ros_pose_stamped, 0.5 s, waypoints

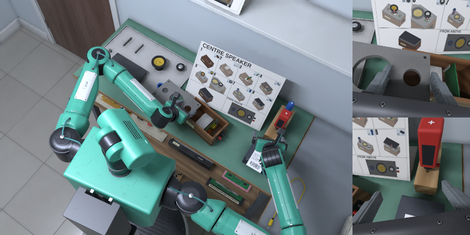R 496 -440 171, 75 14 -65, 19 -98 0, 110. L 507 -59 134, 75 -25 -62, -33 -95 -1, 71. Base. Camera -238 -324 1506, 43 19 -88, 41 -91 1
right_pose: {position: {x: 0.4957, y: -0.4404, z: 0.1709}, orientation: {x: -0.904, y: -0.088, z: -0.418, w: 0.038}}
right_gripper: {position: 0.1100}
left_pose: {position: {x: 0.5068, y: -0.0590, z: 0.1343}, orientation: {x: 0.886, y: -0.151, z: 0.433, w: 0.067}}
left_gripper: {position: 0.0706}
base: {forward: 0.0000, left: 0.0000, turn_left: 0.000}

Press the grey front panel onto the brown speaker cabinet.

right_pose: {position: {x: 0.4955, y: -0.4406, z: 0.1712}, orientation: {x: -0.903, y: -0.088, z: -0.418, w: 0.038}}
left_pose: {position: {x: 0.4638, y: -0.1143, z: 0.1282}, orientation: {x: 0.884, y: -0.160, z: 0.433, w: 0.072}}
left_gripper: {position: 0.0606}
base: {forward: 0.0000, left: -0.0001, turn_left: 0.000}
